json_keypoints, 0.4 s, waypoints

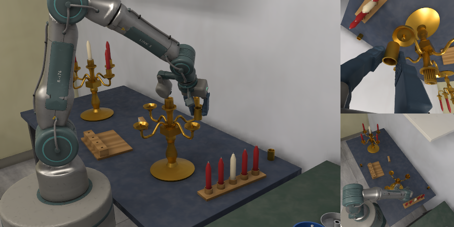R 509 -97 294, 42 26 -87, -50 86 2, 28. Base. Camera -385 -1073 841, 58 72 -39, 77 -64 -5
{"arm": {"points": [458.4, -128.7, 398.4, 520.6, -118.0, 293.6, 496.5, -76.6, 294.4]}, "base": [0.0, 0.0, 0.000]}

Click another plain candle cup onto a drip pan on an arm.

{"arm": {"points": [452.1, -122.0, 394.2, 506.9, -98.7, 289.5, 496.4, -80.8, 290.0]}}
